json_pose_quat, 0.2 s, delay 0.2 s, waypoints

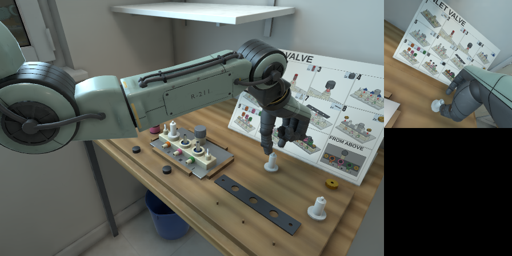R 289 -607 99, 0 1 -100, 46 -89 0, 16, tips 19 32 149, 20 81 150, 8 52 90, -13 49 80. Base. Camera -176 -351 448, 85 -8 -52, -11 -99 -2
{"arm": {"position": [0.289, -0.607, 0.099], "rotation": [0.002, -0.972, -0.235, -0.003], "gripper": 0.016, "thumb": [0.019, 0.032, 0.149], "index": [0.020, 0.081, 0.150], "middle": [0.008, 0.052, 0.090], "ring": [-0.013, 0.049, 0.080]}, "base": [0.000, 0.000, 0.000]}

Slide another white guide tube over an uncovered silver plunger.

{"arm": {"position": [0.289, -0.608, 0.095], "rotation": [0.001, -0.972, -0.235, -0.002], "index": [0.020, 0.080, 0.150], "middle": [0.008, 0.053, 0.089], "ring": [-0.013, 0.049, 0.079]}, "base": [0.000, 0.000, 0.001]}
